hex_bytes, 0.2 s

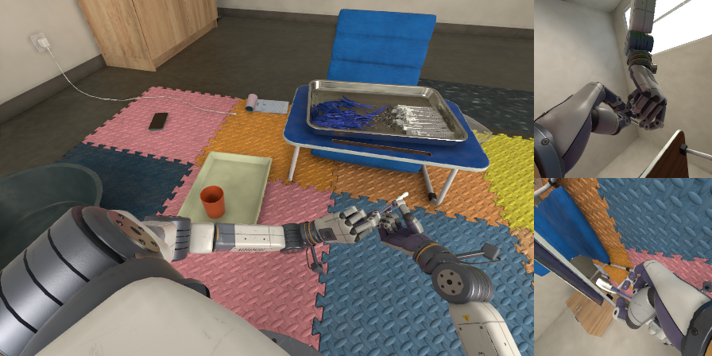R 306 490 390, -33 -33 88, 2 93 36, 8, tips 18 30 107, 18 61 108, 6 45 63, -10 42 57, -22 42 52. L 261 505 358, 87 -22 44, -18 68 71, 0, tips 15 -41 124, 24 -51 126, 6 -56 125, -10 -42 58, -22 -41 52. Base. Head 42 46. Camera 735, 0 72 70, 100 0 0

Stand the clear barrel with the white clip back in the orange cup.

7F980279D800800800D738008107FA8008008008007FA8368017F78327F68058168037FD812800800800FF38008008007FD813808800800800800800800800800800800800800800800
